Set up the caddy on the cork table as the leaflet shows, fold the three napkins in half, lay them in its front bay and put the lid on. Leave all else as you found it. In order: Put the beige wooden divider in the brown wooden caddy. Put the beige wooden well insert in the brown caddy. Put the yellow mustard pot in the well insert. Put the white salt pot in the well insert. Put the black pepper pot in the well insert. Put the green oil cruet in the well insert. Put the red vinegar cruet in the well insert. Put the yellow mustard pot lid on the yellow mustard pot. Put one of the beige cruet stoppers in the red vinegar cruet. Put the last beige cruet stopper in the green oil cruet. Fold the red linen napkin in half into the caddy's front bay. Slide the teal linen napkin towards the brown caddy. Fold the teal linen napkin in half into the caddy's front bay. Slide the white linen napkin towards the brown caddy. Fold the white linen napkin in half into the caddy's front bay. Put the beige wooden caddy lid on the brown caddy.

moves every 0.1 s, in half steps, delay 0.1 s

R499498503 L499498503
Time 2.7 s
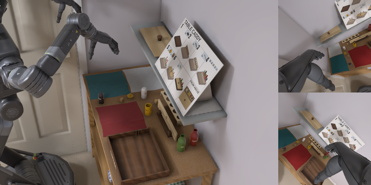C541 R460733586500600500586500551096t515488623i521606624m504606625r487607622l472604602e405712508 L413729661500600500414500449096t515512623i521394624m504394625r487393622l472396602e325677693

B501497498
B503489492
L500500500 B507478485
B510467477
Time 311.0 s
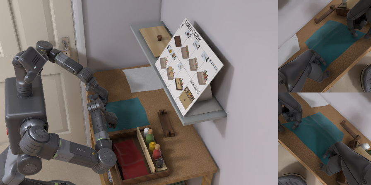C541 R458866602480598501587517547010t515528624i515562625m507544575r490540566l479539560e462832513 L445866646484598488402483493011t515472625i515436625m507457574r490460566l479460559e362799691

R479500492i500501500 L479500492
R485500495 L487500494i500501500
Ri500502501 Li500501500
Ri500502501 L495502496
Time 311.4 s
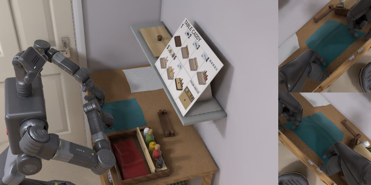C541 R454866601480598501587517547011t515528624i515564625m507544575r490540566l479539560e461833513 L441866645484598489402483493011t515472625i515436625m507457574r490460566l479460559e360799691

hold
Li500501500
R499500498 L498500497i500501500
R499492498 L498494497
R500484500i499502500 L498484497i500501500
R507478500502500499500 L506478499
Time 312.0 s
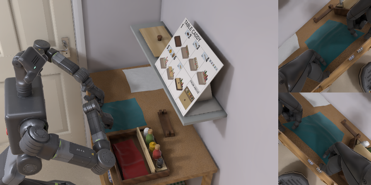C541 R454866601480598501587518547011t515528624i515565626m507544575r490540566l479539560e461833514 L441866644484598488402483493011t515472625i515436625m507457574r490460566l479460559e360798691

R515478502501500497500i499500500 L515476502501500497500i500499500
R529482505501498494500 L530482507502500496500
R542486511500498493500 L544486510503502493500
R556492515501498490500 L558492514504502491500
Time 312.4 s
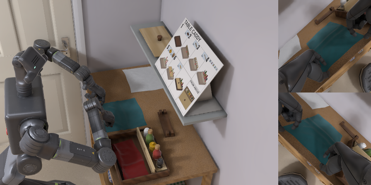C541 R458862602482598501587515548012t515528624i515565626m507544575r490540566l479539560e463830514 L445862646485598489401485493011t515472625i515435625m507457574r490460566l479460559e363799691

R564496517502498487500 L566496515505502490500
R570498518503498486500e512480504 L570500518507502489500
R570502518503498486500e510480505 L569502516507504489500
R566506515502498487500 L564506517504504488500
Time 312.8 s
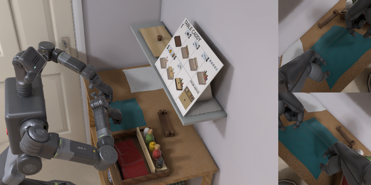C541 R469862605489599502587509549012t515528624i515565626m507544575r490540566l479539560e464828515 L456862649491599492401490494011t515472625i515435625m507457574r490460566l479460559e369801691

R557508516503498489500 L558508514504502488500
R545512512502498492500 L545512512504500491500
R534512509502498492500 L535512507503500493500
R521512503 L522512505502502496500
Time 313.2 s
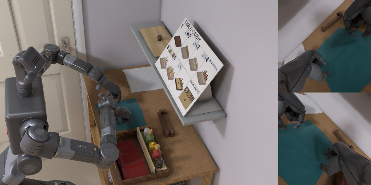C541 R482864609496600503587502550012t515528624i515565626m507544575r490540566l479539560e465825516 L469864653498600495400498495011t515472625i515435625m507457574r490460566l479460559e376805689

R513510502 L513510502
R506508499 L504508500502500499500
R501506497 L501506497
hold
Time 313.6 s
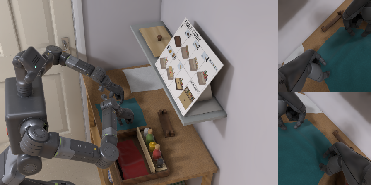C541 R485866610498600503586500550012t515528624i515565626m507544575r490540566l479539560e465826516 L472866653499600496400499496011t515472625i515435625m507457574r490460566l479460559e377806689

hold
R499498498
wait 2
R499498498
R499502498 L499502498
R499504498
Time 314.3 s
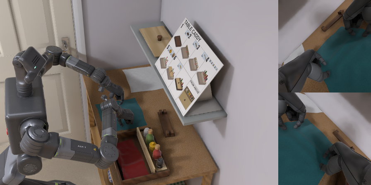C541 R485867610498600503586500550012t515528624i515565626m507544575r490540566l479539560e465826516 L472867653499600496400499496011t515472625i515435625m507457574r490460566l479460559e377807689

R499504498i500500499
hold
Rt500499501 Li499499501
Rt500504499i501495499m500500499
Rt501509498i502490498m500500497r500500497l500500497
